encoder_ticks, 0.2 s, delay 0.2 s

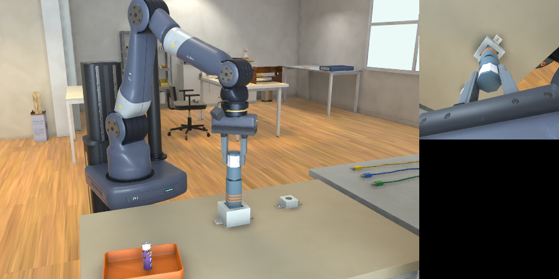R joints -18 26 85 -1 69 -112, 475 131 175, 1 -1 -100, -76 -65 0, 36. Torso joints 502. Camera 1214 -432 480, -81 53 -26, 55 83 -1
1846,2341,3019,2040,2830,771,36,502

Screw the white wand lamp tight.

1846,2344,3016,2041,2833,1321,1,502
